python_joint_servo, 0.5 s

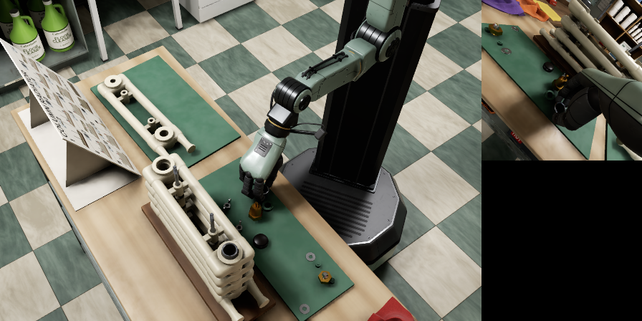R joints 23 -6 107 4 -64 -6, 511 -153 36, 0 0 -100, 95 -31 0, 24, tips 20 34 149, 31 77 150, 8 77 150, -13 48 79. Torso joints 792. Base. Camera 1227 77 1126, -56 -23 -79, -38 93 0
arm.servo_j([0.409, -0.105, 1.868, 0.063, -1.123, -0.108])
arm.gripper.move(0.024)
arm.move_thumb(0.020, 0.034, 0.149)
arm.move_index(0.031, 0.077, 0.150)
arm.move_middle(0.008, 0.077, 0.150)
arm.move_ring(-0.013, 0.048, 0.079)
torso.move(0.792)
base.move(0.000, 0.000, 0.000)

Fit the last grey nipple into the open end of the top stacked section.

arm.servo_j([0.428, -0.082, 1.935, 0.070, -1.208, -0.106])
arm.gripper.move(0.007)
arm.move_thumb(0.021, 0.052, 0.143)
arm.move_index(0.029, 0.067, 0.147)
arm.move_middle(0.008, 0.067, 0.147)
arm.move_ring(-0.013, 0.049, 0.072)
